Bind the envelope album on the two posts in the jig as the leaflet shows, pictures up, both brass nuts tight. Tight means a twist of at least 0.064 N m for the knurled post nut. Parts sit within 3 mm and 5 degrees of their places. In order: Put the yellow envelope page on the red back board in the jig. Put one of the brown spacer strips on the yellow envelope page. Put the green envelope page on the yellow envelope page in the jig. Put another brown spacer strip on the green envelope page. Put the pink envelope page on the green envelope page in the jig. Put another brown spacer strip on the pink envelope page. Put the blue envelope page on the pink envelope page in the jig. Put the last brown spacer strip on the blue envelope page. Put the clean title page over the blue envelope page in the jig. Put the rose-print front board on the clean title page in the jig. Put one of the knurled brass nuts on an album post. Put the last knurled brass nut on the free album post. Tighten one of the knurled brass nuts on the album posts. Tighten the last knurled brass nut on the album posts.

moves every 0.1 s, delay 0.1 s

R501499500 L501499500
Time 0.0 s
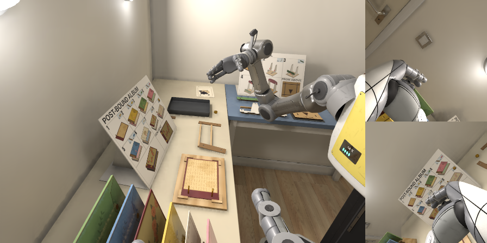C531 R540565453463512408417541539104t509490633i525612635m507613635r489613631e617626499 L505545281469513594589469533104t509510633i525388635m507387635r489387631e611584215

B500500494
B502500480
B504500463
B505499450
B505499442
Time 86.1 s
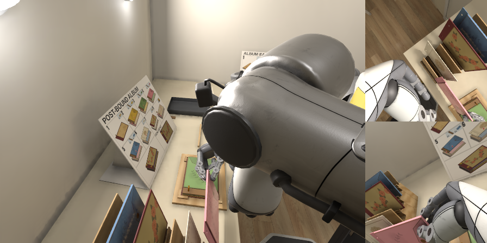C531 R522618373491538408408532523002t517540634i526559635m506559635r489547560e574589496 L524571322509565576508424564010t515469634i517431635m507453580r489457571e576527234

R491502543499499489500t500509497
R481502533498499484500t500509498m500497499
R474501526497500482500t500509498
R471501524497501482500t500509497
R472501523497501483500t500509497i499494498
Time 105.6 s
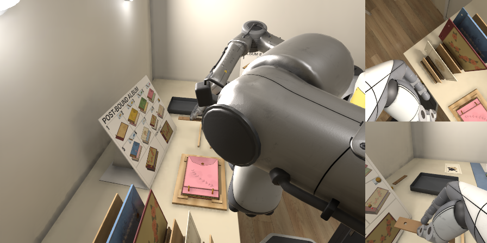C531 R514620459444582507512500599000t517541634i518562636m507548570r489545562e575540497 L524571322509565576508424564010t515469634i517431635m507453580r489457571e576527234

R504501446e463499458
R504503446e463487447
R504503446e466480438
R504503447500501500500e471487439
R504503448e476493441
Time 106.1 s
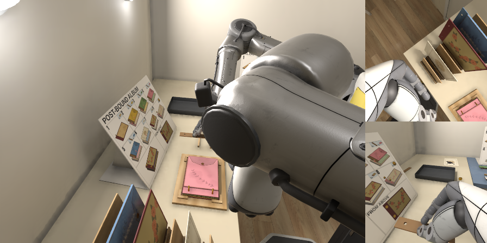C531 R516621429443582507512500599000t517541634i518562636m507548570r489545562e555536471 L524571322509565576508424564010t515469634i517431635m507453580r489457571e576527234

R504505448e481496443
R504505448t501507498i501493498e485497442
R504506448t501508498e489499442
R504505448t501508498e492505447
R504505449t501508498e496505448
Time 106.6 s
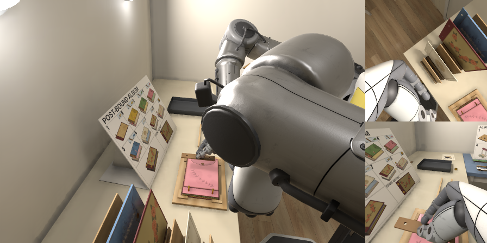C531 R518624400444582508513500599000t517541634i518562636m507548570r489545562e545534438 L524571322509565576508424564010t515469634i517431635m507453580r489457571e576527234

R504505452t501508498e500501448
R504503463
R503502475
R501501488t501506498
Rt500505498i500495498m500500501r500500501
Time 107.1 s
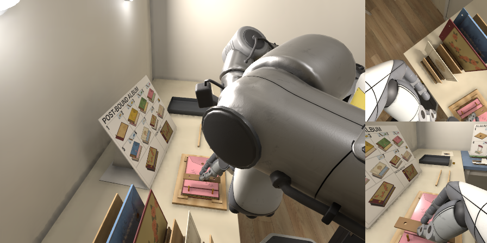C531 R519627379444582508513500599000t517541635i518562636m507548570r489545562e545536415 L524571322509565576508424564010t515469634i517431635m507453580r489457571e576527234

Rm500500502r500500502
Rm500500503
Rr500499502
hold
hold
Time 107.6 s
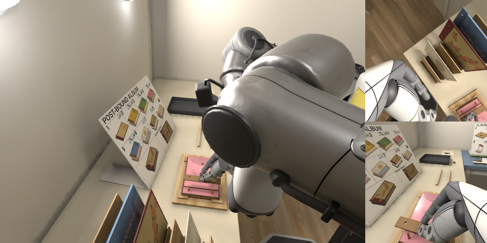C531 R519627379444582507513500599000t517541634i517562635m507548573r489545565e545536414 L524571322509565576508424564010t515469634i517431635m507453580r489457571e576527234

R501499502
hold
hold
hold
R501507500
R501515500
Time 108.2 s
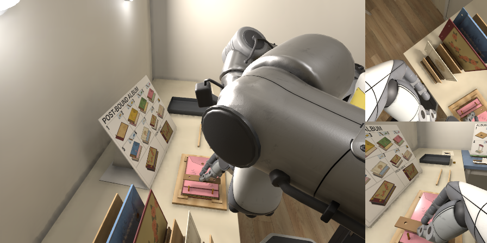C531 R519627379444582507513500599000t517541634i517562635m507548573r489544565e545536414 L524571322509565576508424564010t515469634i517431635m507453580r489457571e576527234

R501517500
R501516500499499501500
R501509501
hold
hold
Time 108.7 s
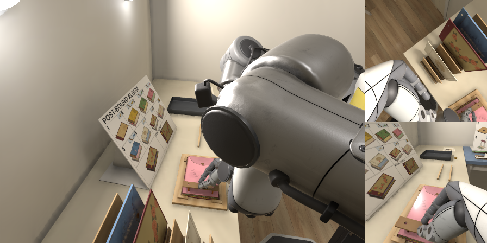C531 R519635379443582506512501599000t517541634i517562635m507548573r489544565e544542412 L524571322509565576508424564010t515469634i517431635m507453580r489457571e576527234

hold
R501502500500500499500
R501504500501500499500
R501505501
R502504501
hold
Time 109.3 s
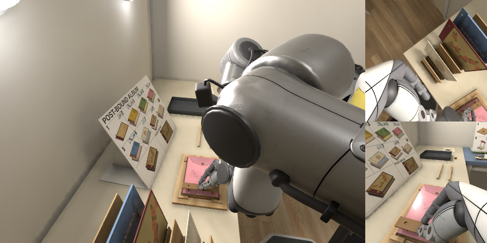C531 R519637379444582507512500599000t517541634i517562635m507548573r489544565e544543412 L524571322509565576508424564010t515469634i517431635m507453580r489457571e576527234

hold
hold
R501503501
R501507501
R501508500
R501507500i501495499m500500501
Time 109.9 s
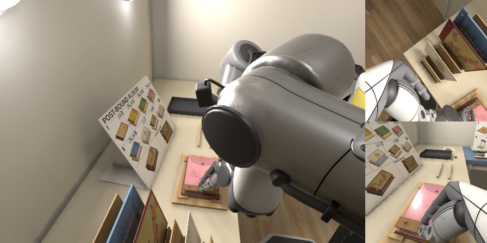C531 R519639379444582507512500599000t517541634i517562635m507548573r489544565e543545411 L524571322509565576508424564010t515469634i517431635m507453580r489457571e576527234

R501504501t500502499i500498499m500500502r500500502
Rt499496500i500502500m500498504r500499504
Rt499492500i499506500m500499505r500499506
Rt499492500m500499504
Ri499505500
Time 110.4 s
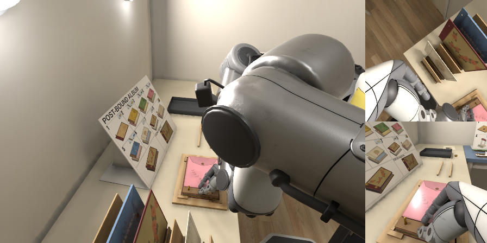C531 R519641379444582507512500599001t516538634i517564635m507546577r489543569e543547411 L524571322509565576508424564010t515469634i517431635m507453580r489457571e576527234

Ri499505500m499501502
hold
hold
Ri499503501
hold
hold
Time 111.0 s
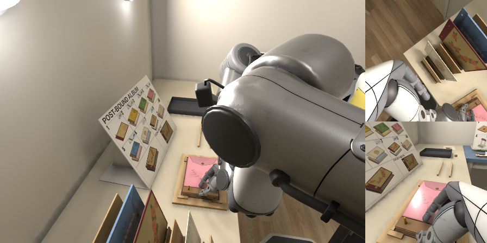C531 R519641379444582507512500599009t516533634i516569635m506548580r489543571e543546411 L524571322509565576508424564010t515469634i517431635m507453580r489457571e576527234

R501492501
R501483501
R501471501i500499500
R499462500
R495459499
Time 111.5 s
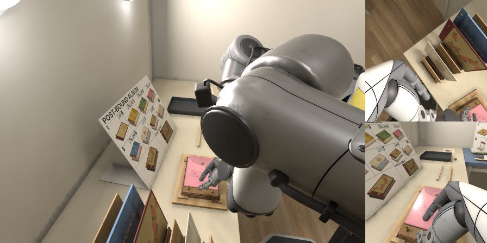C531 R519632379444582507512500599010t516532634i516570636m506548580r489543571e544541412 L524571322509565576508424564010t515469634i517431635m507453580r489457571e576527234

R492462497
R492471498
R494481499
R497490500
hold
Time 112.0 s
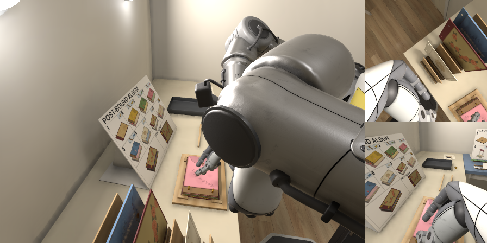C531 R515616377444583507512500599010t516532634i516569636m506547580r489543571e547530416 L524571322509565576508424564010t515469634i517431635m507453580r489457571e576527234

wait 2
Rt500499500i501502500
Rt498490502i501512502m499500512
Rt496475502i504527502m498510534
Rt494465500i507536500m499541550
Rt495468497i504527498m500556541
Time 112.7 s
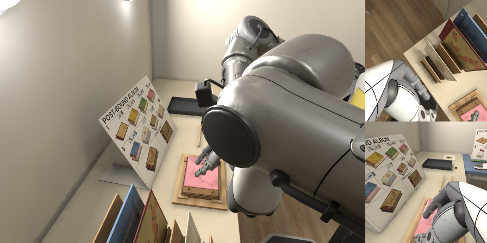C531 R515616377444582507512500599027t514522636i518582638m506548595r489543571e547529416 L524571322509565576508424564010t515469634i517431635m507453580r489457571e576527234

Ri505517497m502551520
Rm502530503
Rm501513499
hold
R498497500498497501500t501505501i501499500m500496500
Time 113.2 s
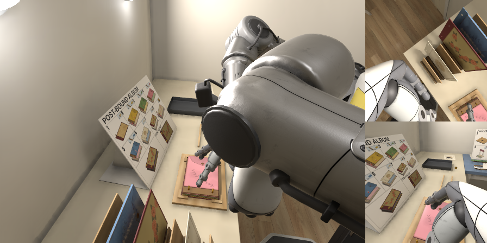C531 R515616377444582507512500599104t509490633i525610636m506611636r489543571e547529416 L524571322509565576508424564010t515469634i517431635m507453580r489457571e576527234

R493493499496492502500t501509501i501495500m500491500
R489489499494488504500t502511501i500493500m500488500
R486488499493485505500t502510500i500495499m500489500
R485487498493484504500t501509500i500497498m500489500
R485487498493484504500t501509500i500496499m500489500
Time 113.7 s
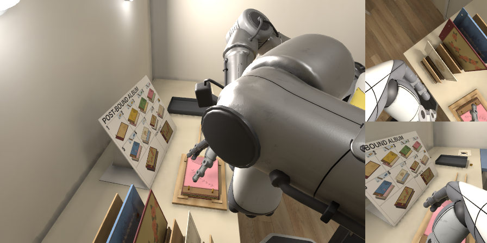C531 R509612376440579491495508600082t511502634i525601637m506600635r489543571e548524422 L524571322509565576508424564010t515469634i517431635m507453580r489457571e576527234

R485487498492484505500t502510500i500493500m500489500
R484487498492484505500t501509500i500491500m500489500
R484488498492484505500t501509500i500490500m500489500
R484489498493484505500t501509500i500490500m500489500
R483490498493484504500t501509500i500490500m500489500
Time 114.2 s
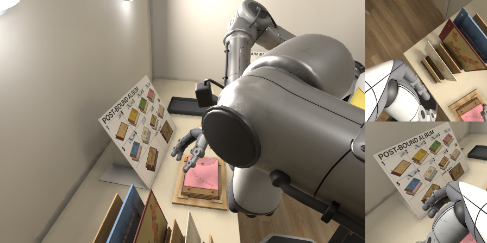C531 R500605373441571462465520591055t513516634i525591636m506583635r489543571e551520437 L524571322509565576508424564010t515469634i517431635m507453580r489457571e576527234

R482492498492483504500t502509500i500490500m500489500e504504529
R481492498492483505500t502510500i500489500m501495500
R482493498492484505500t502510500i500489500m501495500
R481494498492484505500t501504500i500494500
R480495498492484505500t501504500i500494500m500498500
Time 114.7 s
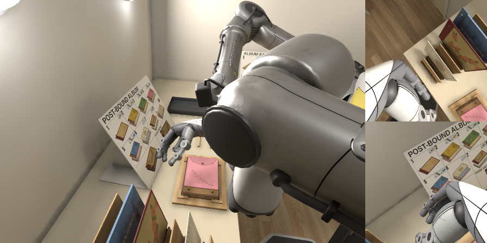C531 R490601369452560436437527573025t515530634i525574636m507570636r489543571e553522452 L524571322509565576508424564010t515469634i517431635m507453580r489457571e576527234

R480496495492484505500t500502499i500497499m499498499
R479497491492484505500t501507498i500495498m499496498r500500497
R481500481493486504500t500501500i500498500m500499500r500501500e493517498
R484505469494490503500t500499501m500501501r500500501e487517481
R489509465496494502500
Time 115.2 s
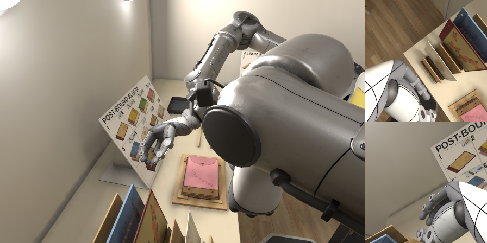C531 R479599363469547417417529547013t516537633i525567635m506565634r489544570e552530459 L524571322509565576508424564010t515469634i517431635m507453580r489457571e576527234

R494508471
R499504482
R501501493
hold
hold
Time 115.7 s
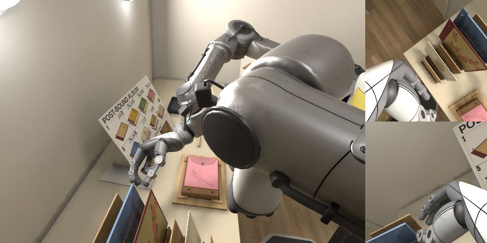C531 R476602350473543414414530542017t516534635i525567636m506567635r489543572e547535450 L524571322509565576508424564010t515469634i517431635m507453580r489457571e576527234

hold
Re498507501
Re497519508
Re497529514
Re497535514
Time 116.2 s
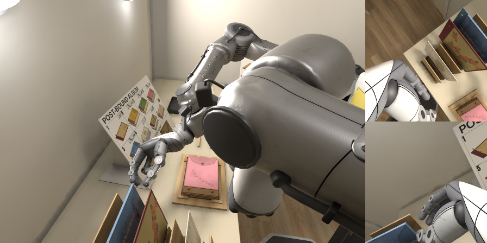C531 R476602349473543414414529542017t516534635i525567636m506567635r489543572e547539452 L524571322509565576508424564010t515469634i517431635m507453580r489457571e576527234

Re498533512
Re499522507
hold
hold
hold
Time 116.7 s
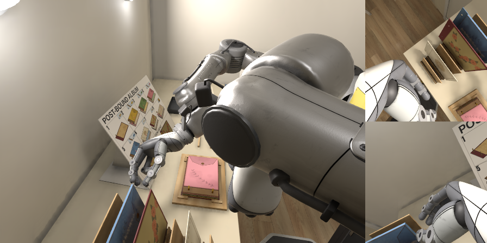C531 R476602350473544414414530542017t516534635i525567636m506567635r489543572e546551457 L524571322509565576508424564010t515469634i517431635m507453580r489457571e576527234

hold
R500500495
R499500487
R499499483501500500500
R500498482
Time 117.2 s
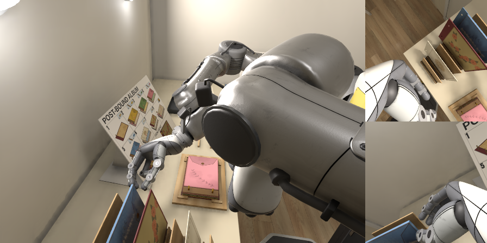C531 R475602347473543414414530542017t516534635i525567636m506567635r489543572e545552455 L524571322509565576508424564010t515469634i517431635m507453580r489457571e576527234

R499499484
R499499487t500503500i500497500m500498500
R499500494498495500500t501506500i500494500m500495500
R499500501496489501500i500494500m500495500
R498500505496487501500t501505500i500494500m500494500
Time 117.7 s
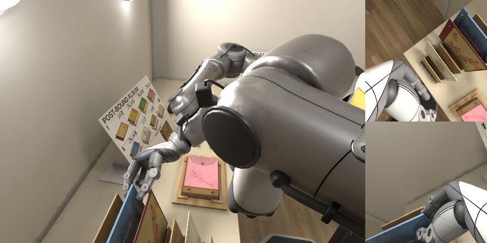C531 R474603339478543412412530537009t516538635i525563636m506564636r489543572e544552448 L524571322509565576508424564010t515469634i517431635m507453580r489457571e576527234

R499500506496488501500t501505500i500494500m500494500
R499499504497492501500t501503500i500494500m500494500
Rt500505498i499497498m500499498r500500499
R502498501t501510496i499497497m500498497r500500497
Rt501513495i499497497m500497497
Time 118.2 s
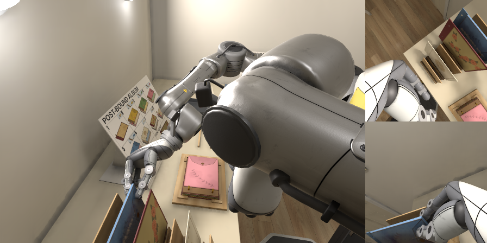C531 R474603340491539408407530522003t517540635i526558636m507559636r489543571e544552451 L524571322509565576508424564010t515469634i517431635m507453580r489457571e576527234

Rt501511496r500500497
R501498502t501510497i499494498m500495498r500500497
R500493502t501509497r500500497
R498487501
R497484501t501510497r500501497
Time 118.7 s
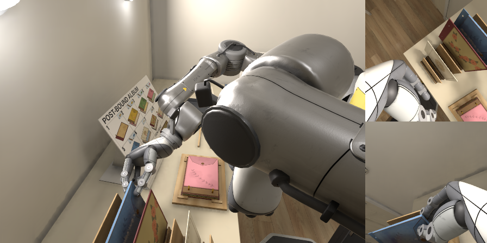C531 R473601340491538408407530522002t517541634i526559635m507560635r489543566e544551452 L524571322509565576508424564010t515469634i517431635m507453580r489457571e576527234

R498484501
R500490501
R501496501t501510497r500501497
hold
hold
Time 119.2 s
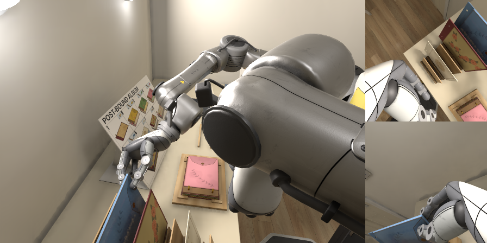C531 R472596340491539408407530522002t517541634i526559635m507560635r489545562e545547451 L524571322509565576508424564010t515469634i517431635m507453580r489457571e576527234

Rt501510497r500501499
hold
R503499501
hold
R503499500
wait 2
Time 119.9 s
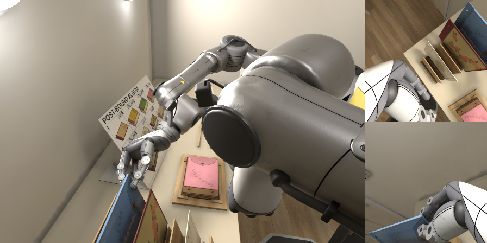C531 R472596340491539408407530522002t517541634i526559635m507560635r489546561e545547451 L524571322509565576508424564010t515469634i517431635m507453580r489457571e576527234

R502499501
R503499507
R504499516e503498510
R506499529e507496521
R508499542e511497531
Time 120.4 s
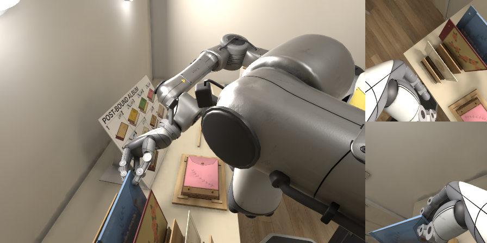C531 R472596345490539408407530522002t517541634i526559635m507560635r489546561e546546454 L524571322509565576508424564010t515469634i517431635m507453580r489457571e576527234

R510499549
R510499551
R510500552
R510500551
R511500551
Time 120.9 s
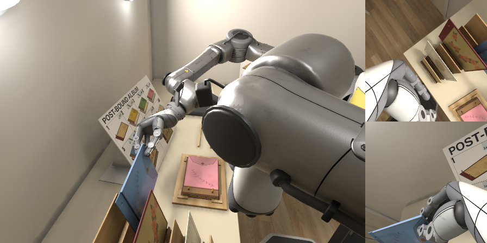C531 R476596369490539408407530523002t517541634i526559635m507560635r489546561e555545474 L524571322509565576508424564010t515469634i517431635m507453580r489457571e576527234

R511501551499500499500
R512504546499500494500
R513508537498499488500
R514510527497499485500
R513512520497500483500
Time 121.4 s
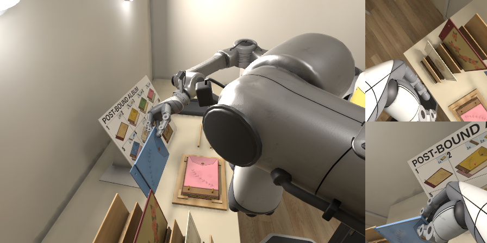C531 R482599396495538408412542523002t517541634i526559635m507559635r489546561e568557495 L524571322509565576508424564010t515469634i517431635m507453580r489457571e576527234

R512512515497500483500
R512512513498499483500
R512512513498499482500
R513512513498500482500
R513512513498500483500t502511496m499497499e500504501
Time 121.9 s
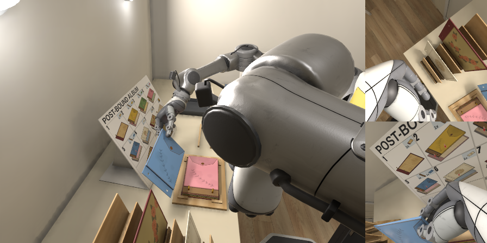C531 R488606404507534406431569520002t517541634i526559635m507559635r489546561e572563499 L524571322509565576508424564010t515469634i517431635m507453580r489457571e576527234

R515513513498500483500e501504501
R516513514498500483500e502505501
R517513514498500482500e500506501
R517511513497500482500e499507500
R519512512497500483500e500507501
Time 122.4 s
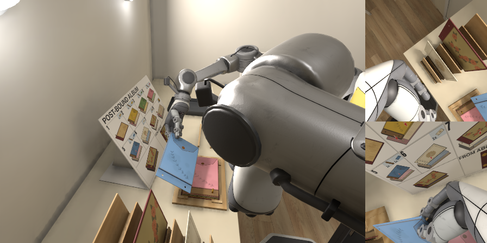C531 R497613411516526405458589518002t517541634i526559635m506560635r489546561e574564500 L524571322509565576508424564010t515469634i517431635m507453580r489457571e576527234

R521513512498499483500
R523513512498499483500
R523512512498500483500
R525513512498500482500
R523512511498500484500
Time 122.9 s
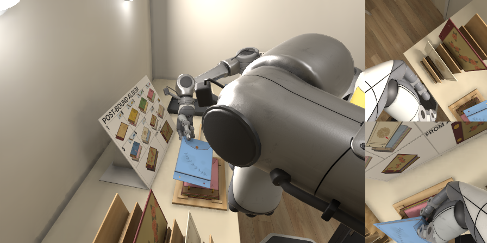C531 R509620418523516404489598514002t517541634i526559635m506560635r489546561e577567502 L524571322509565576508424564010t515469634i517431635m507453580r489457571e576527234

R520510509498499486500
R514507506499499490500
R507503503
hold
hold
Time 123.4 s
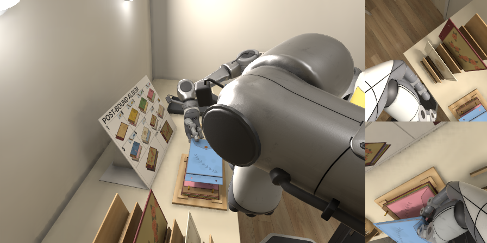C531 R516623421525510404507599512002t517541634i526559635m506560635r489546561e579570504 L524571322509565576508424564010t515469634i517431635m507453580r489457571e576527234

hold
hold
hold
R500499499
hold
hold
